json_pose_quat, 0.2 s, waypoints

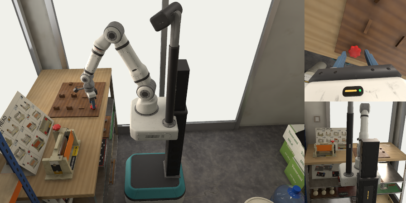R 437 -69 56, -1 1 -100, 44 -90 -1, 58. Base. Camera 84 1231 1099, -4 -78 -62, -100 4 1
{"arm": {"position": [0.437, -0.069, 0.056], "rotation": [0.006, -0.974, -0.226, 0.002], "gripper": 0.058}, "base": [0.000, 0.000, 0.000]}

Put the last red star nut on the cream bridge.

{"arm": {"position": [0.435, -0.068, 0.052], "rotation": [0.006, -0.973, -0.231, 0.002]}}
